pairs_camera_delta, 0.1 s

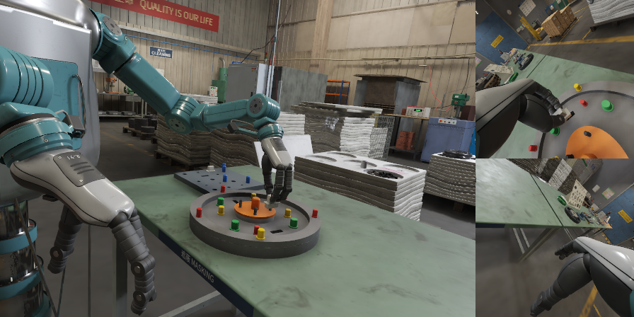R -148 127 323, -9 97 21, 94 15 -31, 96, tips 15 -12 123, 21 106 124, 4 106 125. L 84 88 725, -9 97 22, -48 -24 85, 7, tips 15 -37 124, 23 -59 125, 6 -58 125. Base. Camera 342, 9 -97 -21

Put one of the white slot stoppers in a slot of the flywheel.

R: position x=+0 y=+0 z=+0 rotation rx=+0.1 ry=+0.0 rz=+0.0 | L: position x=+10 y=+21 z=-13 rotation rx=-0.2 ry=+0.0 rz=-0.4 grip=-7 thumb thumb_x=+1 thumb_y=-15 thumb_z=-5 index index_x=-1 index_y=+7 index_z=-3 middle middle_x=-1 middle_y=+8 middle_z=-4 | base forward=+0 left=+0 turn_left=+0.0
